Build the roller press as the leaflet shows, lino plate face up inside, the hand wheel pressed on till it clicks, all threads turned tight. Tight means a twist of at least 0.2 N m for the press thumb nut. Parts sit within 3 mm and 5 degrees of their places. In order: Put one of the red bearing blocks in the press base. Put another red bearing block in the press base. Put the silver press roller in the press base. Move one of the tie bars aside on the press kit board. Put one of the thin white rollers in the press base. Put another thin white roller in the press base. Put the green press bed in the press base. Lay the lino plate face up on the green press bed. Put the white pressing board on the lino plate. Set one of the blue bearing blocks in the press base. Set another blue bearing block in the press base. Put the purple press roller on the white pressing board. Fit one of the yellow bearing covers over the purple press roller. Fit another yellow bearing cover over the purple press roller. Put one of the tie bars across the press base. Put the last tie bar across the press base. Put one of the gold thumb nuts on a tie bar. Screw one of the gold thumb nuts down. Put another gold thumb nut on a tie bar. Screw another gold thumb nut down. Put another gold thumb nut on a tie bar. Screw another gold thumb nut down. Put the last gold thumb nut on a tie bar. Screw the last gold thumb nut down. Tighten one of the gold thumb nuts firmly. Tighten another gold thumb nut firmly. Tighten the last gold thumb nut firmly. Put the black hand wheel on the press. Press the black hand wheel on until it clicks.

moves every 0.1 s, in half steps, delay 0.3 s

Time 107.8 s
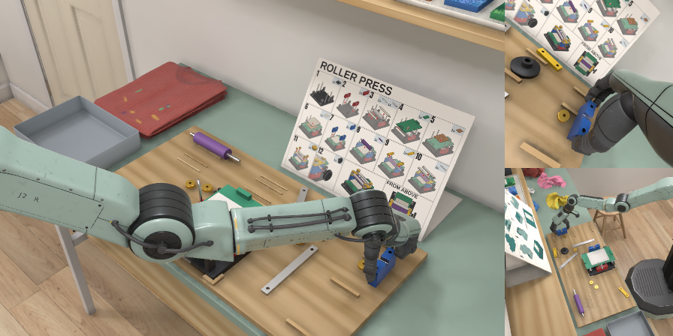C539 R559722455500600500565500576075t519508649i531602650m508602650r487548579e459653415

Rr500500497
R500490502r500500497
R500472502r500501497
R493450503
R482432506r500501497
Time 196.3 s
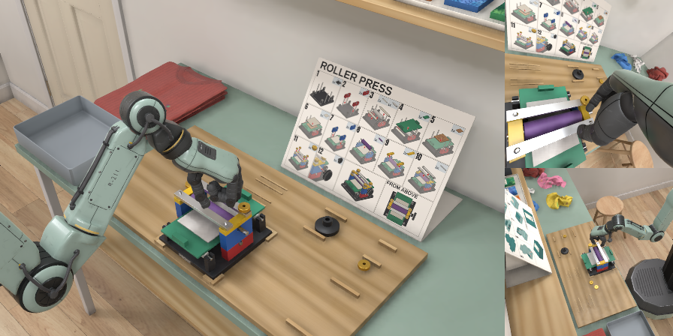C539 R475694475497600500600503501017t519531649i520582650m508552590r487548580e399689423

R596540481499530496500
R596540479499530496500
R594540481499530496500
R596542481499530496500
R596542481499530496500
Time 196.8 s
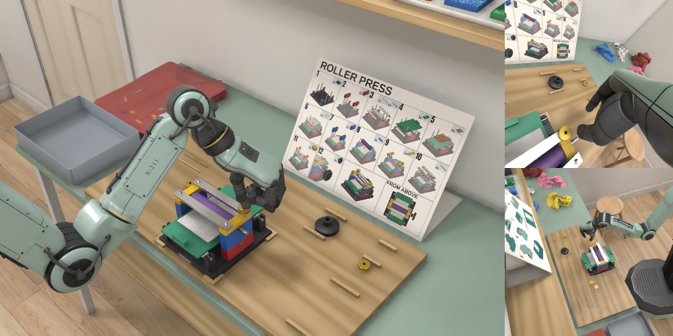C539 R499696471498600500597502476017t519531649i520581650m508552590r487548580e412684429

R596540481499530494500
R588536482499528494500
R579534484499526496500
R570532486499522496500
R562530489499518496500
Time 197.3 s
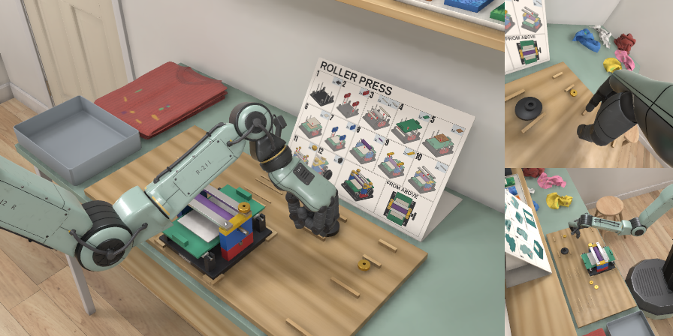C539 R525707465499600499586500449017t519531649i520581650m508552590r487548580e428675433

R553528491499516496500
R549528492501516496500
R538532494501512496500
R528532496501508496500
R513520499500504498500
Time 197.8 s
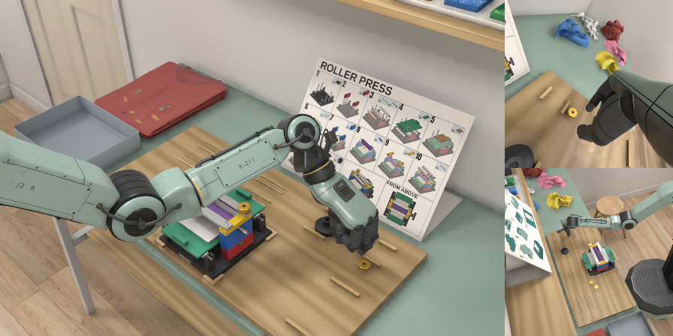C539 R544716461501600497574498433017t519531649i520581650m508552590r487548580e443662438

hold
hold
hold
hold
R500502500
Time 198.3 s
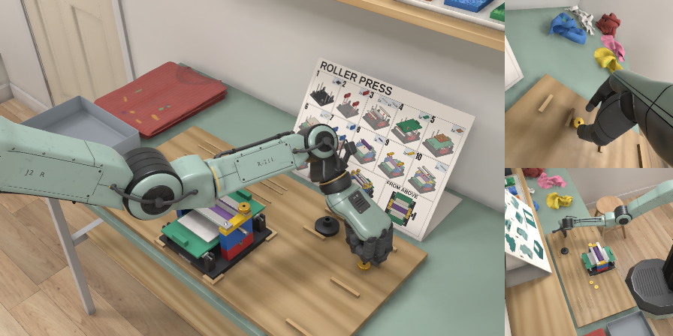C539 R550721460502600497569497428017t519531649i520581650m508552590r487548580e450653440

hold
hold
R500504500
R498518502
R498532502
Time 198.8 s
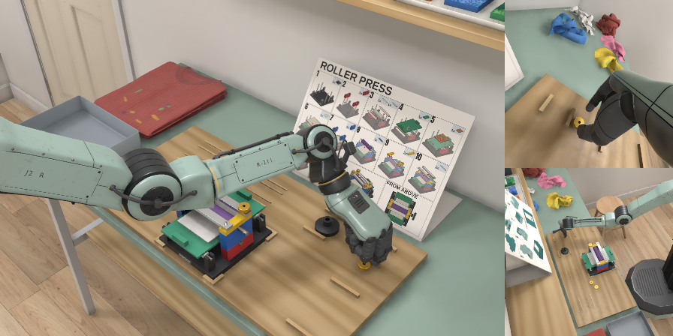C539 R550722460502600497569497428017t519531649i520581650m508552590r487548580e449654440

R498534502
R500526500
R500514500
hold
hold
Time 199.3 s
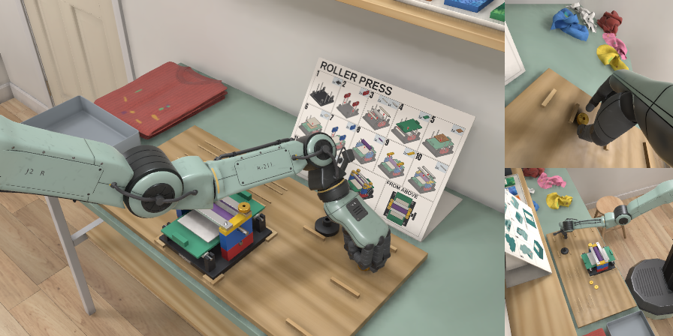C539 R550727460502600497569497428017t519531649i520581650m508552590r487548580e450652441

hold
Rt501503500i501496500
Rt501504500i501494500
Rt501504500
Rt500505500i500494500
Rt500505500i500494500
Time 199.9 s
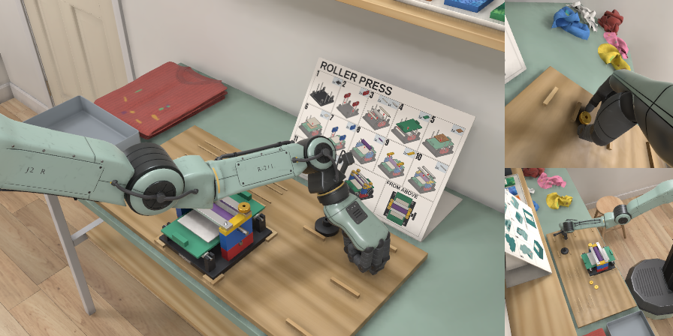C539 R550729460502600498569497428016t519531649i521579650m508552590r487548580e451652441

Rt500505500i500494500
Rt501503499i501497499
Rt501508498i501493497m500500498r500500498
Rt501513497i502488496m500499496r500500496
Rt502515496i502488496
